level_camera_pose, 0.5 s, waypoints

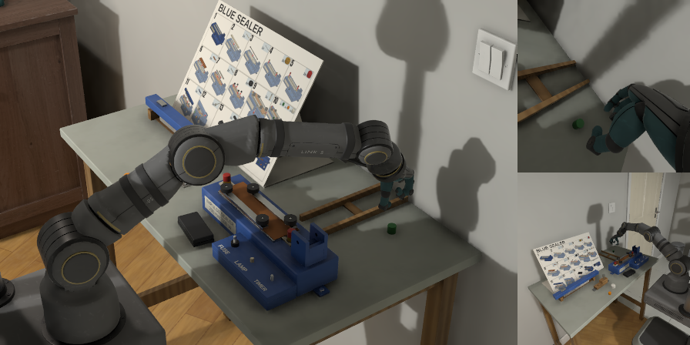R 264 944 1362, -1 100 0, 72 1 69, 18, tips 14 18 91, 14 60 92, 6 36 62. Base. Camera 1018, 0 54 84, 100 0 0
R566736590499600500572501569018t500500500i500500500m500500500 B500500500

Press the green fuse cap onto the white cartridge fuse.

R567745591500600500581500559018
